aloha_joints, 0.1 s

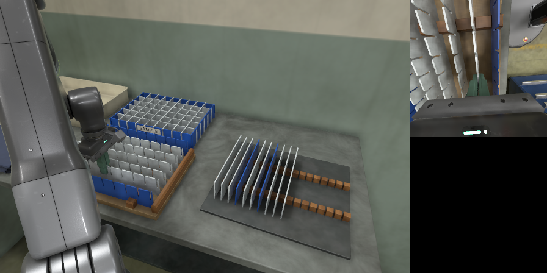R joints -45 40 99 0 41 -45, 416 265 79, 0 0 -100, -100 0 0, 2. Torso joints 485. Base. Camera -76 -238 630, 78 29 -56, 35 -94 0
[-0.788, 0.697, 1.725, -0.002, 0.718, -0.783, 0.02, 0.485, 0.000, 0.000, 0.000]

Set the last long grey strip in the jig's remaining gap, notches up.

[-0.788, 0.717, 1.728, -0.002, 0.693, -0.783, 0.00, 0.485, 0.000, 0.000, 0.000]
